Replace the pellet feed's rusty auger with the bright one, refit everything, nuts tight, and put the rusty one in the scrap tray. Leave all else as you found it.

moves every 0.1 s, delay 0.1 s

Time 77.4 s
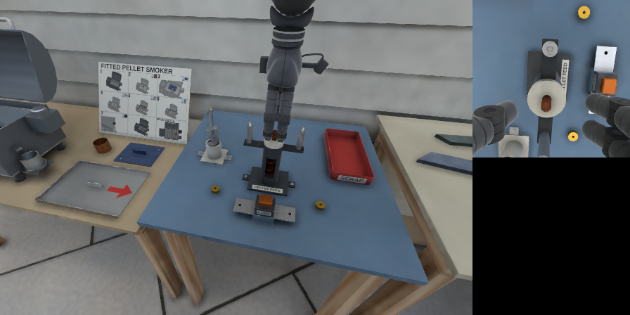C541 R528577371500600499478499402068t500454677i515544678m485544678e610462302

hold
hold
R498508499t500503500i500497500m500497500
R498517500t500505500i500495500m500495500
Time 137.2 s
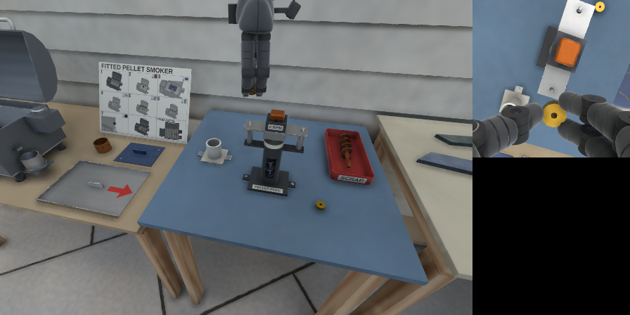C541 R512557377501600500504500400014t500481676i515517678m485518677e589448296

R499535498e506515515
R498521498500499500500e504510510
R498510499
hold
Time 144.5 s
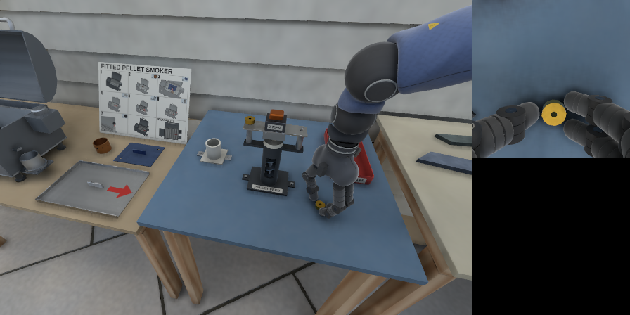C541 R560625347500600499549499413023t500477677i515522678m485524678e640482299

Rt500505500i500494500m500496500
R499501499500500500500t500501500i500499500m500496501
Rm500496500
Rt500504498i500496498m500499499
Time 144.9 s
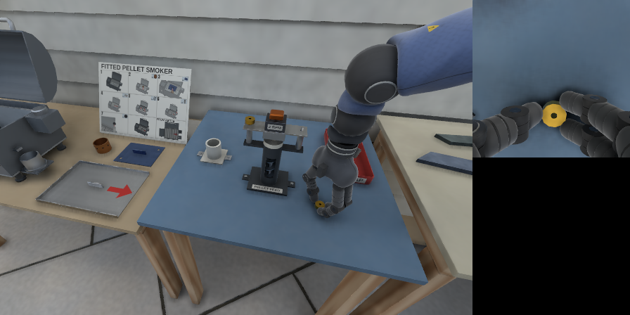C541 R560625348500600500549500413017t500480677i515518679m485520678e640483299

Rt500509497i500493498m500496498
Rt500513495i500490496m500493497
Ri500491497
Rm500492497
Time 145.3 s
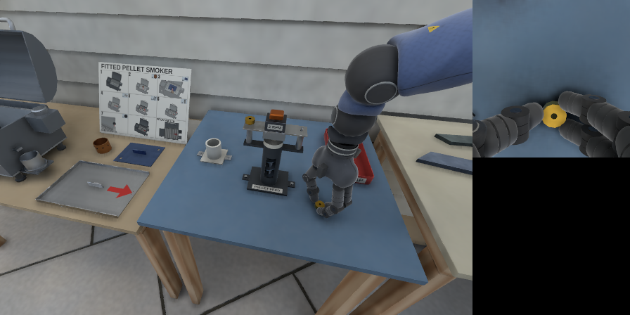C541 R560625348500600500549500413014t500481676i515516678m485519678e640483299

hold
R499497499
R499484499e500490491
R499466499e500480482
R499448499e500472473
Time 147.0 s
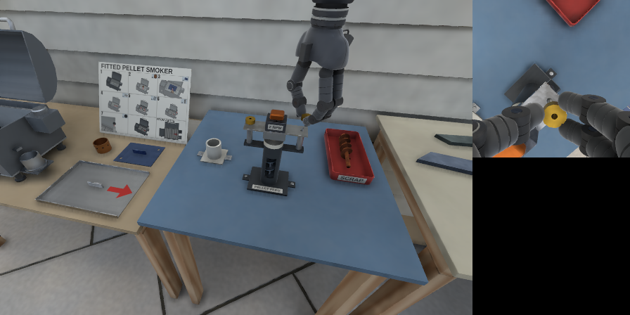C541 R544569369500600499549499413013t500482676i515516678m485519678e617454288

R498503500
hold
R498499499
hold
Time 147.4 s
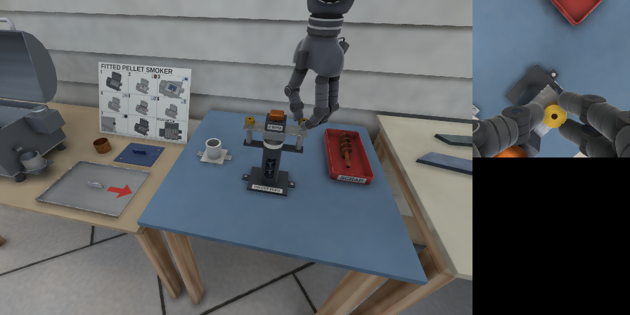C541 R544572369500600500549500413013t500482676i515516678m485519678e617456290

R499501500
R499503501501500500500
R499505500
R499505500
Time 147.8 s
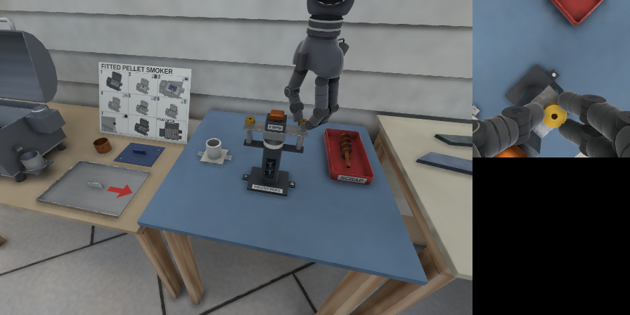C541 R544572369500600500549500413013t500482676i515516678m485519678e617456290

R499504499
R498503499
R498502500t500510497m500491497
hold
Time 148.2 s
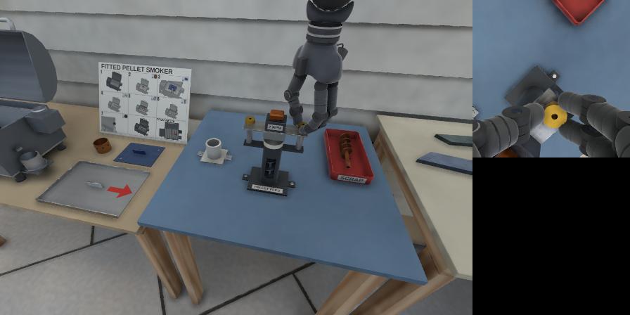C541 R544575369500600500549500413013t500482676i515516678m485519677e618457291

hold
R499500500500519500500
R500500500500538500500e509511506
R500500499500546500500
R500500499500546500500e510512507
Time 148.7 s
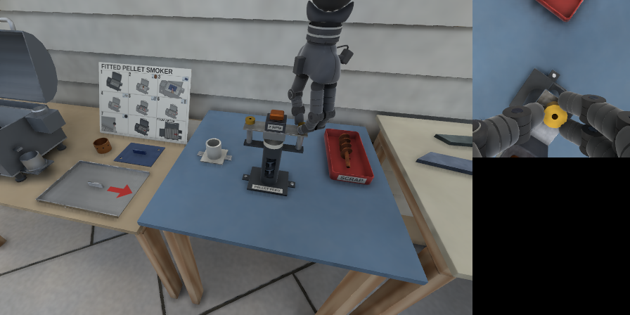C541 R544575370500600500524500403013t500482676i515516678m485519677e620459293

R500500499500546500500
R500500499500543500500
R499498499500528500500
R499495500500511500500
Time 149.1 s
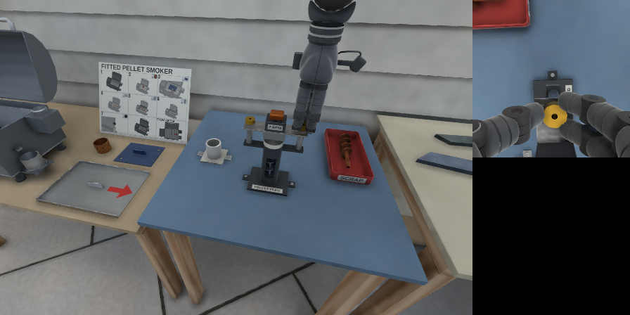C541 R545575369500600500468500405013t500482676i515516678m485519677e624464295

hold
R498496500
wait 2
R498497500t500505498i500496498m500495498
R498498500t500500499i500499500m500499500
Rt500498500i500502500m500502500
Rt500497500i500503500m500503500
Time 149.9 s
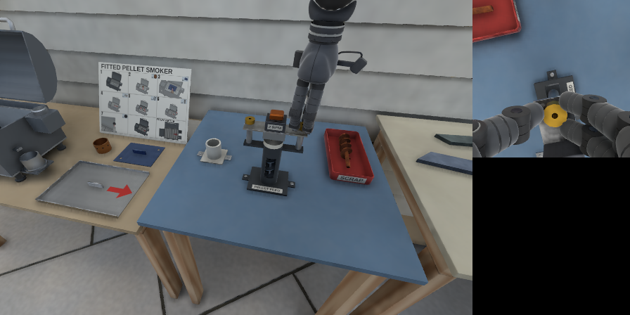C541 R545574369500600500452500412015t500481676i515517678m485520678e624465295

Rt500497500i500504500m500504500
Rt500495500i500506500m500505500
R499499499i500506499m500503500
Rt500497500m500501500
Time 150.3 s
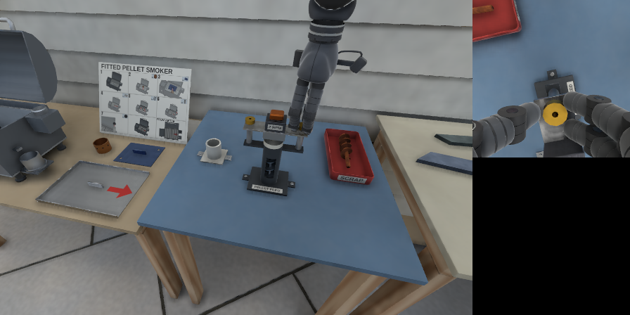C541 R545574369500600500452500412025t500476677i515523678m485525678e624465295

R499494499t500493500i500507500m500505500e498496496
R499484499t500485500i500514500m500513500
R498478499501503499500t500478500i500521500m500521500
R498479499501508499500t500474500i500526500m500526500e495490492
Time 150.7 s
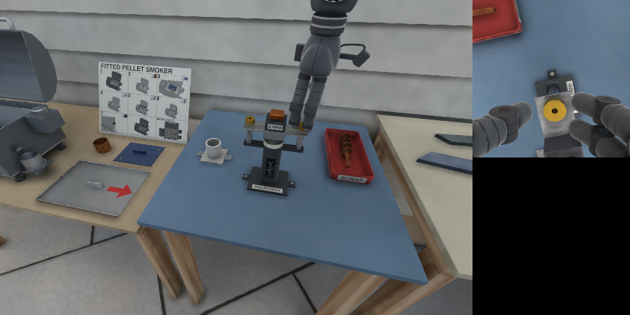C541 R545570369500600500452500412045t500466677i515533678m485533678e623462293

R495481499501516499500t500473500i500527500m500528500e488482488
R490479498501524499500t500472500i500528500m500528500e485482490
R483481496502531498500t500471500i500527500m500527500e485490499
R476489494502535498500t500472499i500528499m500527499e479490503
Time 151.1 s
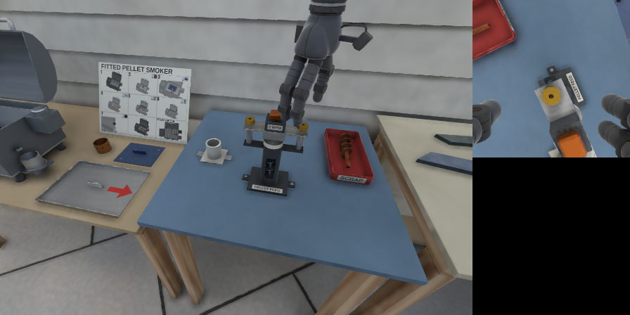C541 R543563369501600502434502425102t500437677i515561679m485562679e618456289

R471498494501536497500t500481499i500516500m500515500e472489505
R468504494501538497500i500512499m500512499e471495513
R471510495501537497500t500497500e477503519
R476515496501535497500i500503500e476500514
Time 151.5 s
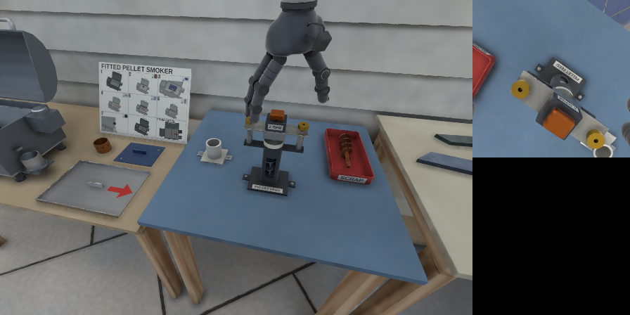C541 R531561367507600502403507476152t500409676i515589678m485589678e608452292

R482518496500532498500e479501512
R489516497500526498500
R495515499500517499500
R498513500500508500500
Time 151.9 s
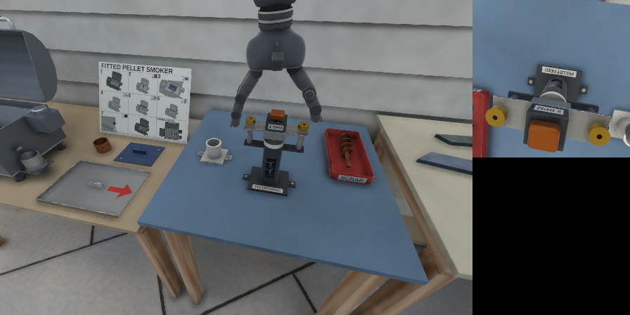C541 R525568365510599499402510515152t500408677i515591678m485591678e599453298

R499509499
hold
R498500499
hold
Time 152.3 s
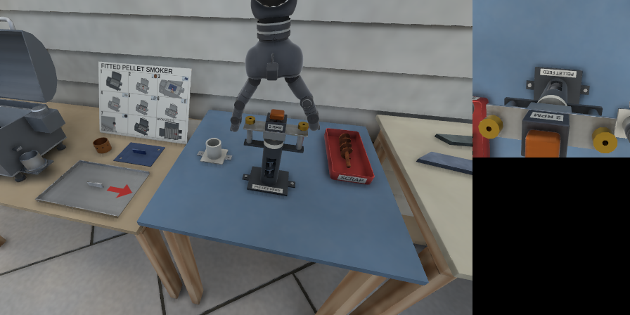C541 R525572365510599498403510522152t500408677i515591678m485591678e600456300

hold
R511499495
R521498494
R520498508e509500496
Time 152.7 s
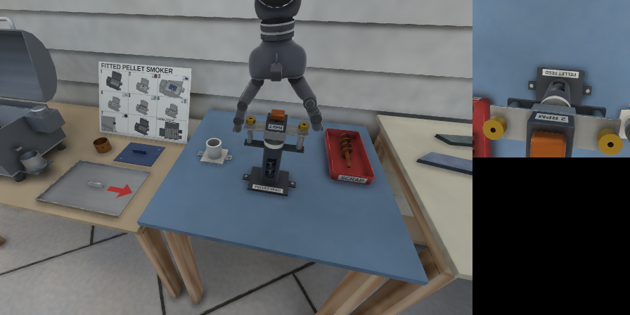C541 R526572365510599498403510522152t500408677i515591678m485591678e602456300

R512499528
R509499541m500490505
R507501540m500485507
R493500524i500491504
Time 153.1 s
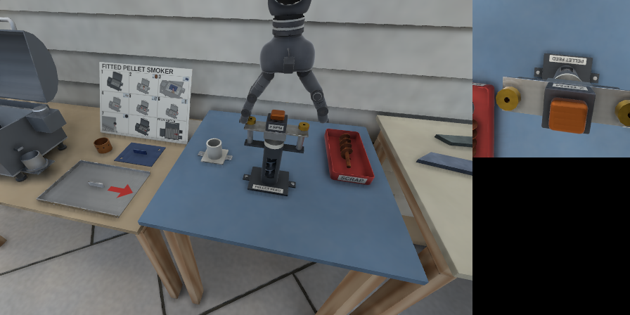C541 R533572376509600497402510520152t500408677i515602673m485593677e602457301

R478500500i500487506m500498501e481500508
R474498470m500501499e493495497
R483498451i500499500m500502499e511494488
R503498459e522497486
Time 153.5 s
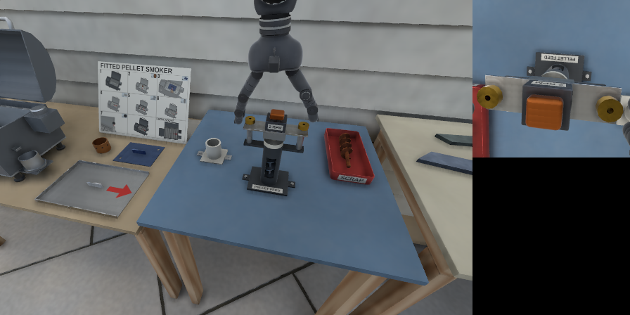C541 R526572371511599498403511521152t500408677i515589679m485589679e597456303

R518499481e522500489
R519500509
R512500529
R509499542m500491504
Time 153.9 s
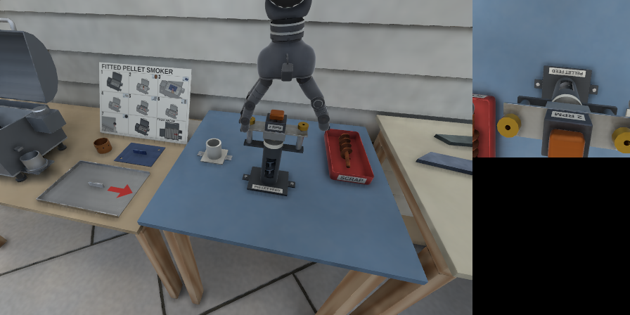C541 R531572367510600498402510520152t500408677i515590678m485602673e604456299

R507500540m500485507e483506515
R494499524e481502512
R478500500i500487506m500498501e483501509
R474499470i500494503m500501499e496497499
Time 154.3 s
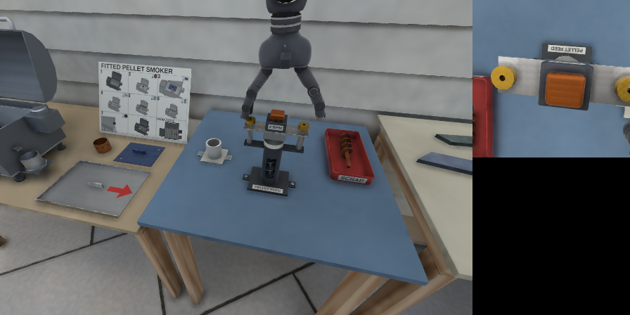C541 R531573379510599497403510521152t500408677i515593677m485588679e598458303

R484499452i500499501m500502499e512495489
R504498459
R518499480
R519499509
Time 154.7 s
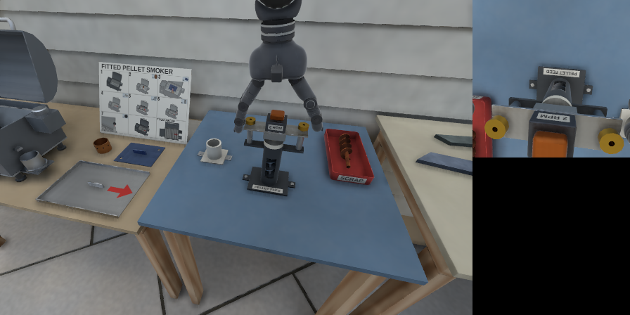C541 R528572364510599499403510522152t500408677i515590678m485590678e602456300

R512499530
R509499542m500491504e486505513
R507500540m500485507e483505514
R494499523e481504512
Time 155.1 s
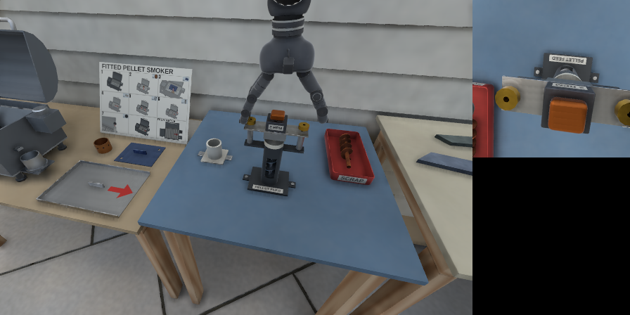C541 R532572373509600497402510519152t500408677i515599675m485596676e602457302

R478500500i500487505m500498501e483502509
R474499471m500501499e496497499
R484498452i500499500m500502499e512495489
R504498459
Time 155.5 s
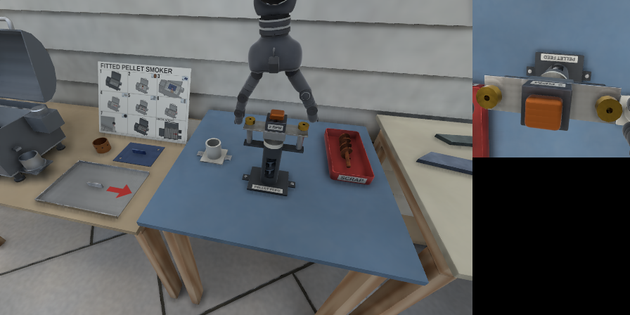C541 R527573374510599498403511521152t500408677i515588679m485589679e597457303

R518499481
R519500509
R512500529i500501500
R509499542m500491504e486504513
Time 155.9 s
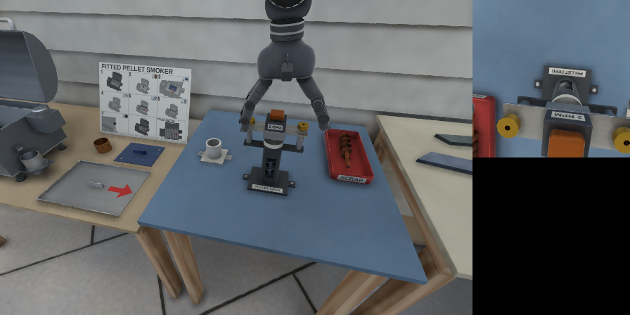C541 R531572367510600498402510520152t500408677i515590678m485602673e605457299

R507500541m500485507e483504514
R494499525
R478500501i500488506m500498501
R475499470i500494502m500501499
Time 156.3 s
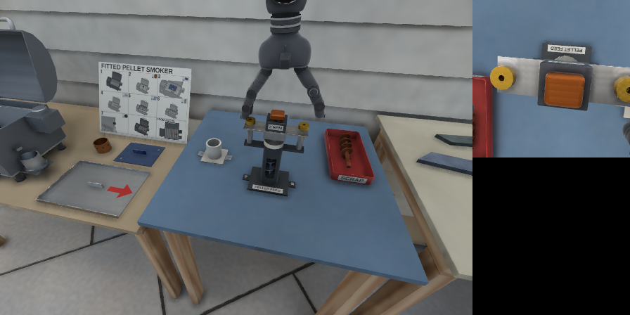C541 R531573379510600497403510521152t500408677i515593677m485588679e599458304

R482498452i500499500m500502499e510494489
R493498463
R497499486
hold
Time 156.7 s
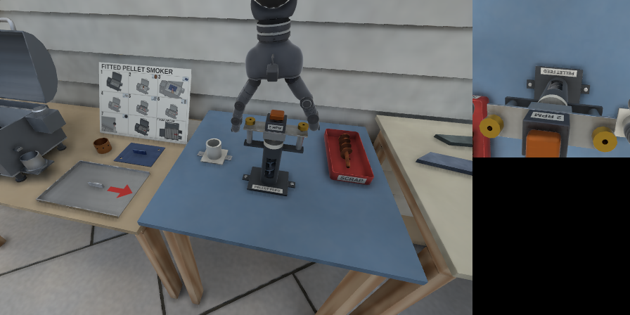C541 R525572365510599499403510522152t500408677i515590678m485590678e600456301

hold
hold
hold
R499498498
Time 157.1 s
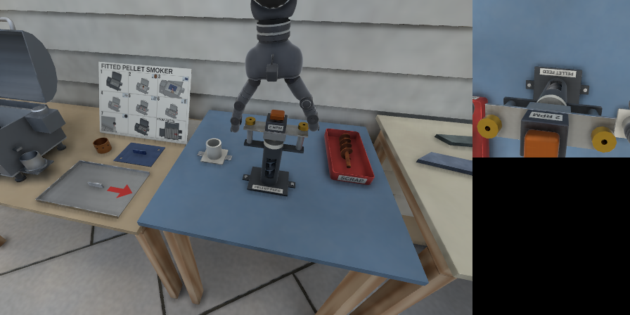C541 R525573365510599498403510522152t500408677i515590678m485590678e600456301

hold
hold
hold
R510499495
R520499494
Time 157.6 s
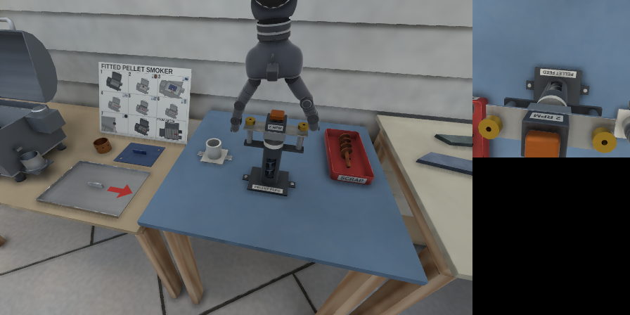C541 R525572365510599498403510522152t500408677i515590678m485590678e600456301

R520499509
R512499528e493504507
R509499541500502499500m500491504e484504513
R506501540m500485507e483506515
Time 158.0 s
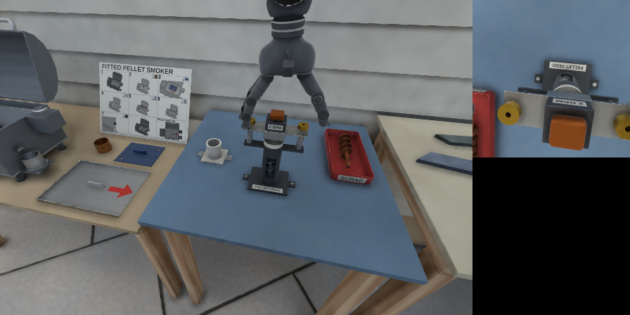C541 R532572371509600498403510520152t500408677i515591678m485600674e604457301

R493500525e481504514
R478501501i500488506m500498501e482502510
R474499471i500494503m500501499e495497499
R484498451i500499501m500502499e511495489
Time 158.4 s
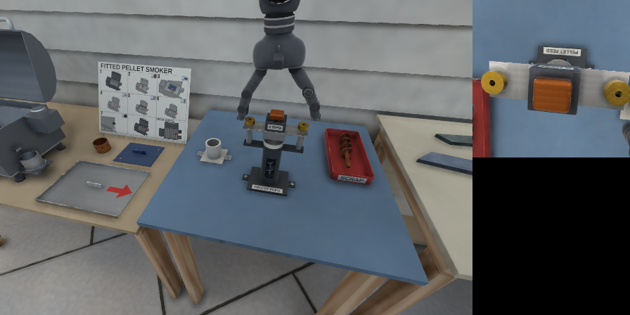C541 R529573378510599497403510522152t500408677i515591678m485588679e597458304

R504498458e522496485
R518499480i500501499
R518500509
R512500530
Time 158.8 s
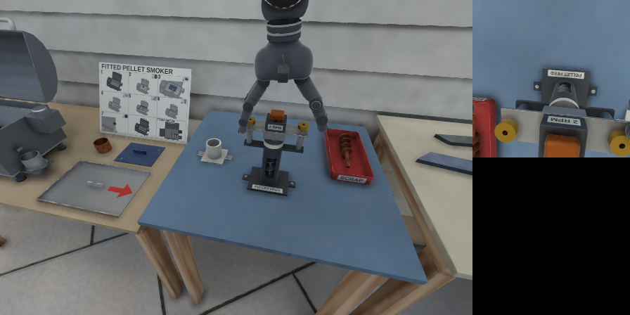C541 R530572364510599498403510522152t500408677i515590678m485595676e604456299

R509499542m500491504
R507500539m500486507e484505514
R494500524i500492504e480502512
R478500501i500488506m500499501e475492503
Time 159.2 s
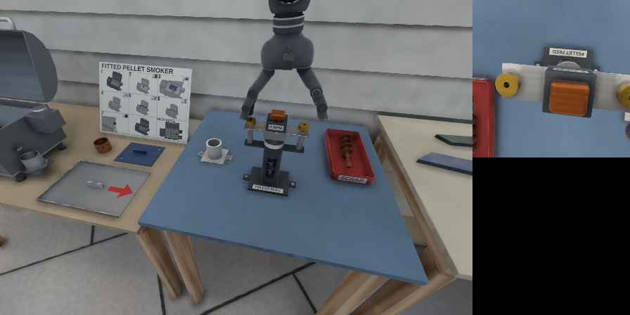C541 R533572379509600497403510521152t500408677i515597675m485590678e601458303

R474499471i500494503m500501499e484484488
R483498451i500499500m500502499e504485480
R504498457
R519499481
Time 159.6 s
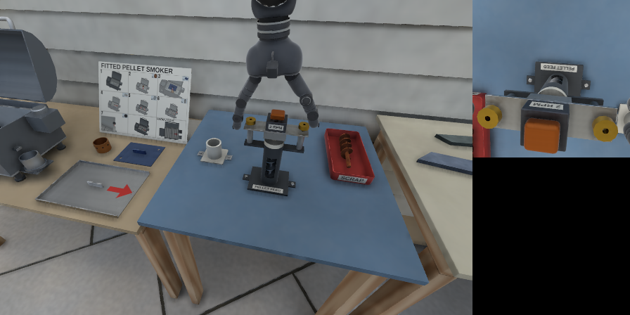C541 R526572366511599498403511522152t500408677i515589679m485590678e597453299

R520500510
R512500530i500501500
R509499541m500490504e486505514
R507500539m500485506e482505515
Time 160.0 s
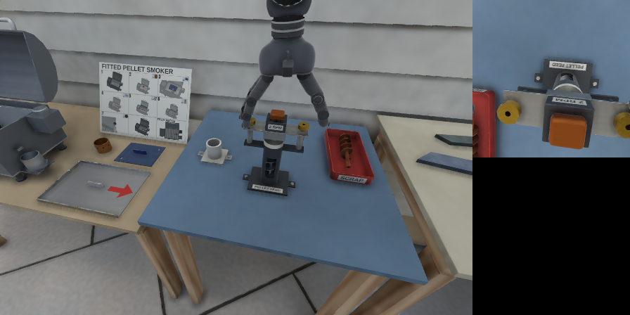C541 R532572371509600498403510520152t500408677i515593677m485599674e601454298

R493499523i500491504m500492503e481504513
R477501500i500487506m500499501e483502510
R474499471i500494502e496497498
R484498452i500499500m500502499e512494488
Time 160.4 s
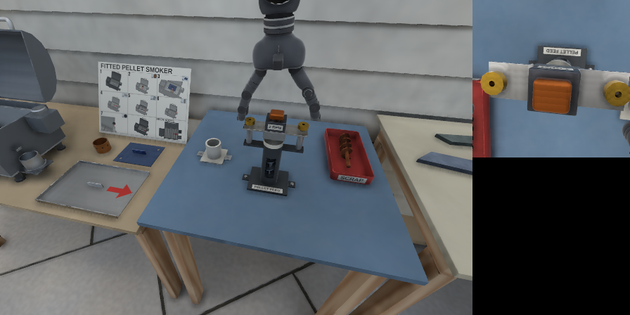C541 R528573377510599497403510522152t500408677i515590678m485589679e594455302

R504498458
R518499481
R519500509i500501500
R512500530
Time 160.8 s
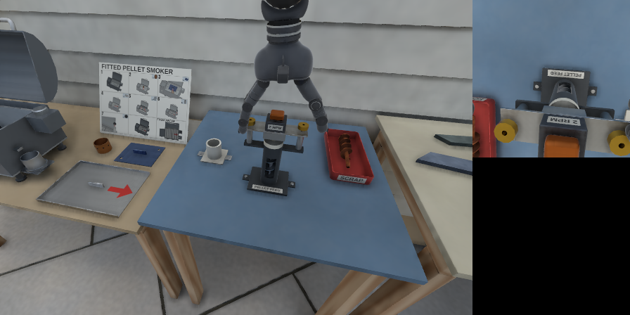C541 R530573364510599498403510522152t500408677i515590678m485595676e602453297

R509499542m500491504e486505513
R507500540m500486507
R493499524i500491504
R478500500i500488505m500498501
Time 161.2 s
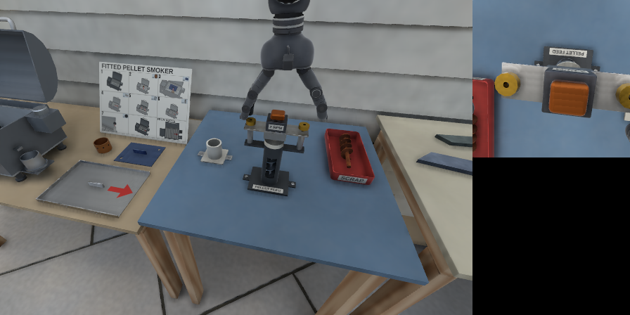C541 R533572379510600497403510521152t500408677i515597675m485590678e598455301

R474499470m500501499
R483498453i500499500m500502499e509494488
R493498464i500501500
R497499486
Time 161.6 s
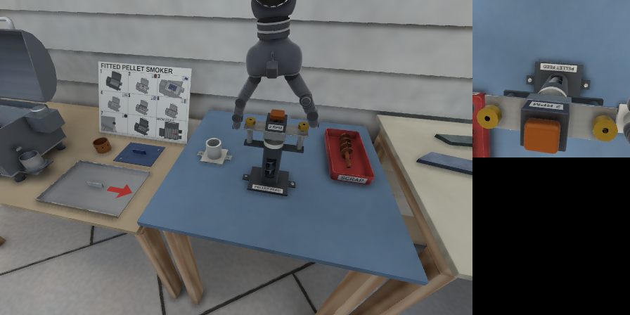C541 R525572366511599498403511522152t500408677i515589678m485590678e597454300

hold
hold
hold
hold
